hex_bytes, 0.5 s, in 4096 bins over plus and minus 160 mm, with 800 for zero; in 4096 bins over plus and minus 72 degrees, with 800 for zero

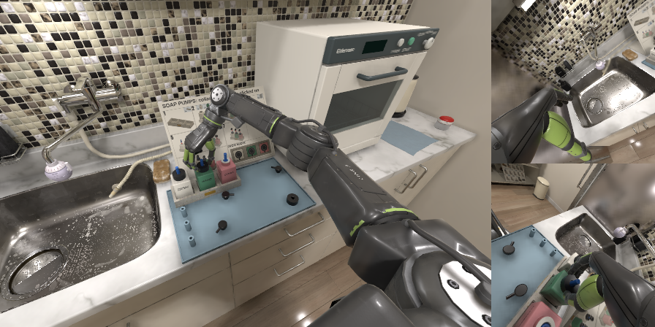R -139 426 483, 0 100 0, -82 0 -57, 31, tips 15 25 124, 24 70 125, 6 72 125, -10 40 60, -21 39 55. L -531 137 19, 0 100 0, 47 0 -88, 96, tips 15 12 123, 21 -106 124, 4 -106 125, -13 -107 122, -28 -104 102. Base. Head -28 41. Camera 1405, 0 66 75, 100 0 0

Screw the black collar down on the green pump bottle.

80E80781E80F806D71D6480E80C7FE8007F780A8007EE80780180C7EE7FC80E7E780A80A7FA800800800000800800800800800800800800800800800800800800800800800800800800
